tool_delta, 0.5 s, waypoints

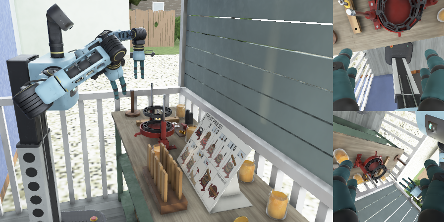R -217 279 1098, -19 70 69, -63 -63 46, 112, tips 19 -66 131, 19 66 131, -19 66 131, -19 -66 131. L -149 347 1565, 0 100 0, 12 0 -99, 112, tips 19 66 131, 19 -66 131, -19 -66 131, -19 66 131. Base. Camera 742, 1 34 94, 100 -2 0

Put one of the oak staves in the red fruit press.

R479455520527528461500t500500500i500500500m500500500r500500500 L500499500500500500500 B500500500
